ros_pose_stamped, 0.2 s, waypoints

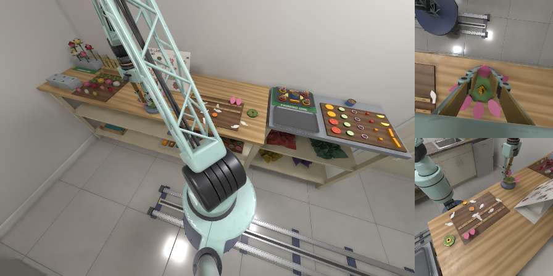R 648 -461 110, -4 2 -100, 100 0 -4, 37. Base. Camera 2 141 745, 18 -55 -81, -95 -31 0
pose: {position: {x: 0.6483, y: -0.4610, z: 0.1097}, orientation: {x: -0.708, y: -0.706, z: 0.006, w: 0.024}}
gripper: {position: 0.0374}
base: {forward: 0.0000, left: 0.0000, turn_left: 0.000}

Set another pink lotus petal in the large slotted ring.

pose: {position: {x: 0.6484, y: -0.4610, z: 0.1063}, orientation: {x: -0.708, y: -0.706, z: 0.004, w: 0.016}}
gripper: {position: 0.0009}
